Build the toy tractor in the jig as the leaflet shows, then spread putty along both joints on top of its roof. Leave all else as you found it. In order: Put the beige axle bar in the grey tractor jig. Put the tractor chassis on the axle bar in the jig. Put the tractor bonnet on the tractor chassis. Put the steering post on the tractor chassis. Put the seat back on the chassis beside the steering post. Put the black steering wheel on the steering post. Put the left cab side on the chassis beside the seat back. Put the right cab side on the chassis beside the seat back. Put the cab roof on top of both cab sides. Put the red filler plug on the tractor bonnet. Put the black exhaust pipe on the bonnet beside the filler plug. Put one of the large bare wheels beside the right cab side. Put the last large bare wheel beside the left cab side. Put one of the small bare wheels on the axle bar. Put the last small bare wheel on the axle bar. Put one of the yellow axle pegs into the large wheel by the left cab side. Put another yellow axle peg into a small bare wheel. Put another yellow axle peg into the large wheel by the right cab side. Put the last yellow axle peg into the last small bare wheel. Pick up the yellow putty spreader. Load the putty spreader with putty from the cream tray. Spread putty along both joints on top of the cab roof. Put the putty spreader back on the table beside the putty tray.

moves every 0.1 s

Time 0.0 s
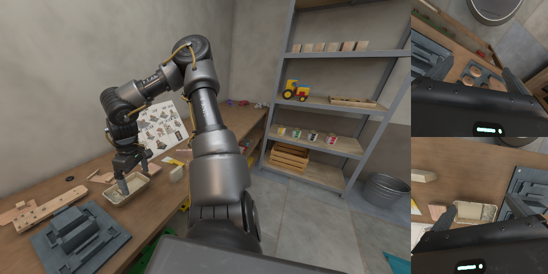C525 R433599361500600500480500402110e490500368 L418590263500600500480500402110e425490204 E421526

hold
R500499500 L500499500
R500496500e500496500 L500496500e500496500
R500491500e500491500 L500491500e500491500
R500486499e500486500 L500487499e500486500
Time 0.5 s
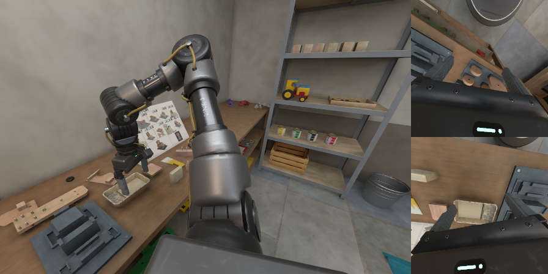C525 R433598361500600500480500402110e490500368 L418590263500600500480500402110e426490204 E421526

R500483499e500483500 L501483499e500483500
R500479500e500480500 L500479499e500480500
R500475500e501477499 L500475500e501477499
R500473500e502475499 L500473500e502476499
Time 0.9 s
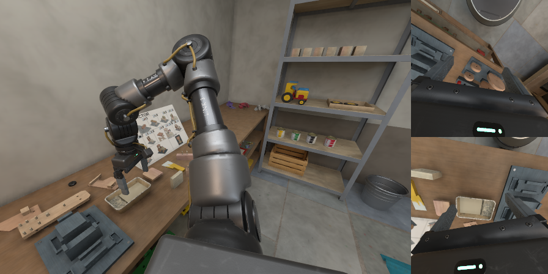C525 R433598361500600500480500402110e490499368 L418589263500600500480500402110e426489204 E421526

R500474500e501476499 L501475500e501477499
R500477500e500477500 L500477500e500478500
R500477499e500478500 L500477500e500478500
R500479500e500478500 L500479500e500478500
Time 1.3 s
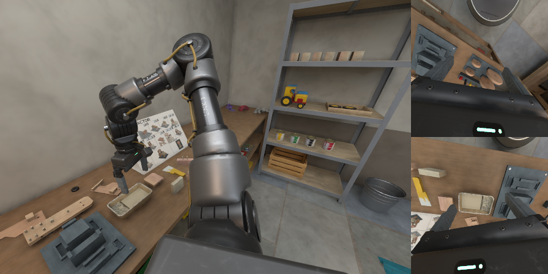C525 R433597361500600500480500402110e490499368 L418588263500600500480500402110e426489204 E421526

R500478500e500478500 L500478500e500478500
R501478500e500478500 L500478499e500478500
R501478499e500478500 L500478500e500478500
R500477499e500477500 L500477500e500477500
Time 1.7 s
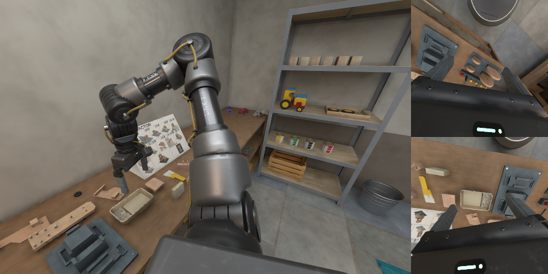C525 R433597361500600500480500402110e490498367 L418588263500600500480500402110e426488204 E421526

R500478500e499478500 L500478500e500478500
R500478500e500479500 L500478500e500478500
R500479500e500479500 L500480499e500479500
R500479500e500479500 L500479500e499479500
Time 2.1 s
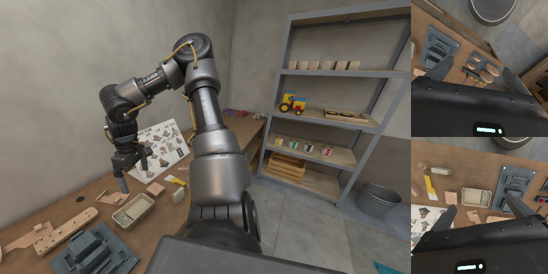C525 R433597361500600500480500402110e490498367 L418588263500600500480500402110e426488204 E421526

R500480500e499479500 L500480499e499479500
R500478499e500478500 L500477500e500478500
R500478499e500478500 L500478500e500478500
R500477500e501478500 L500477500e500478500
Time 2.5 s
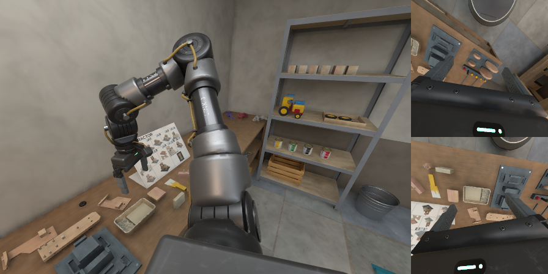C525 R433597361500600500480500402110e490499367 L418588263500600500480500402110e426489204 E421526

R500478500e500479500 L500479499e500478500
R500477500e500478500 L500478500e500478500
R500478500e500478500 L500478500e500478500
R500478500e500478500 L500477500e500478500
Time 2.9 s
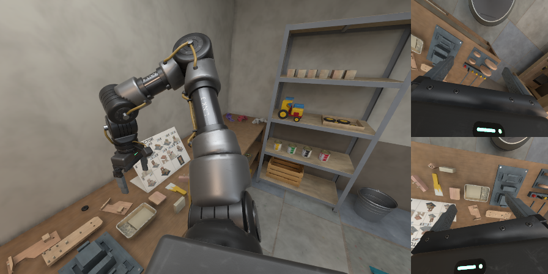C525 R433597361500600500480500402110e490499367 L418588263500600500480500402110e426489204 E421526

R500478500e500478500 L500478499e500478500
R500478499e500478500 L500478500e500478500
R500478499e500478500 L500479500e500478500
R500479499e500478500 L500479500e500478500
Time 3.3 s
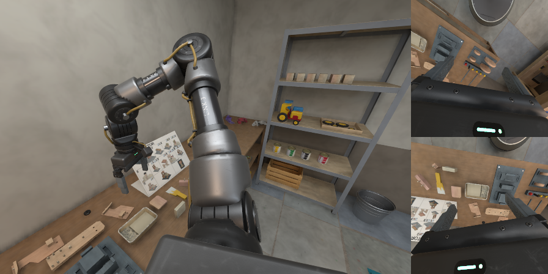C525 R433597361500600500480500402110e490499367 L418588263500600500480500402110e426489204 E421526

R500478500e500478500 L500478499e500478500
R501479500e500479501 L501478499e499478500
R500479500e499479501 L500479500e499478501
R500483500e498480502 L500483500e498480502
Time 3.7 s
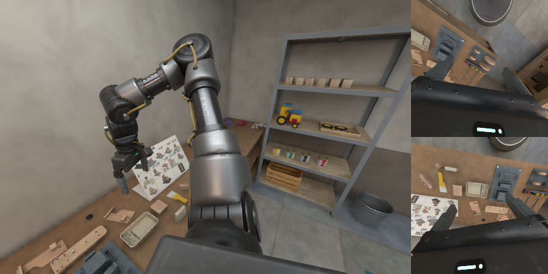C525 R433597361500600500480500402110e490499368 L418589263500600500480500402110e426489204 E421526

R500487500e498484501 L500488500e498485502
R500492500e499490501 L500492500e499490501
R500496499
hold
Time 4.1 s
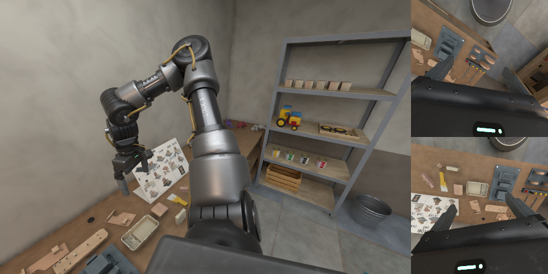C525 R433599361500600500480500402110e489500368 L418591263500600500480500402110e425490205 E421526

hold
R500499500
hold
hold
R499506499499498504470 L495499497502497499470
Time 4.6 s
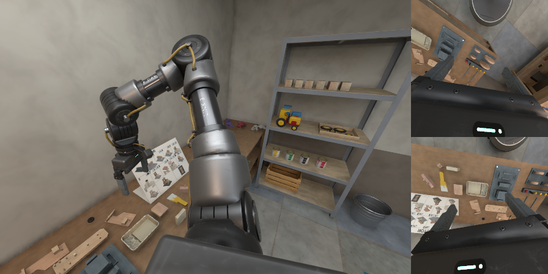C525 R433599361500600500480500402110e489500368 L418590263500600500480500402110e426490205 E421526

R498514498499496510500 L488498494506493498500
R495525497499493518500 L476497488510486495500
R492532496500489525500 L468496483514481493500
R490534495502487528500 L462496479515477491500
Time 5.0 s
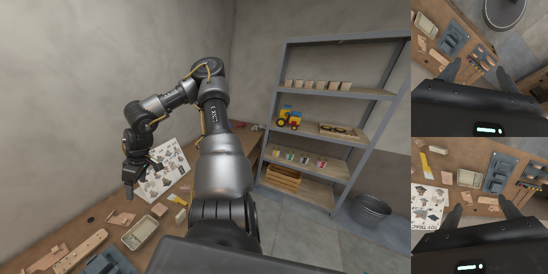C525 R431610360473596497493495400080e500511378 L408589258506599516501516401080e416492191 E421526

R490531495504486527500 L462496477515475490500
R490525495507486524500 L465497477513476490500
R490523494508486522500e531558515 L469497476512478490500
R489519494510485521500e524537506 L470497475511478490500
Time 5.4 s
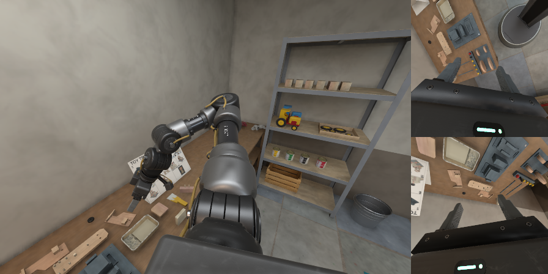C525 R427620358444583497513505401080e515538388 L394588249511593536536530412080e405500167 E421526

R488517494512484521500e519522502 L469496471512475489500
R487514493515483521500 L469497467512474488500
R487511492517483520500 L470497465511474488500
R486507493518483519500 L471497464510475488500
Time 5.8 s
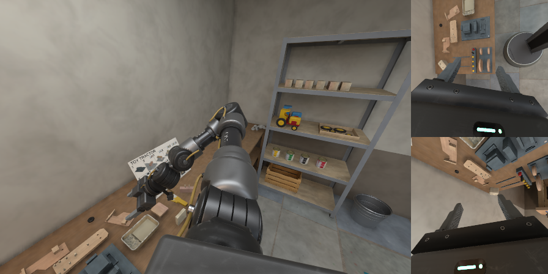C525 R421625356424565497531531410080e521547389 L382586236509584554569533436080e402511144 E421526

R485504494519483517500 L471496463511474488500e507524447
R485501494520482516500 L472496460511474487500e512525446
R484497491521481514500 L473497456512473487500e516528446
R483492489520481512500 L474498453512474487500e520529448
